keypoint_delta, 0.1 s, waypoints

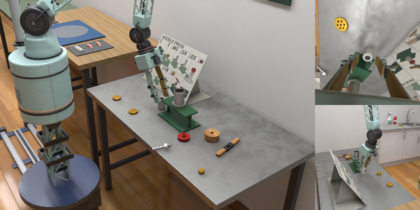R 13 948 1744, 31 92 -23, 59 0 81, 70. Camera 1030, 0 50 87, 100 1 0

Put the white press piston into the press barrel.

R500500501523500531477500466
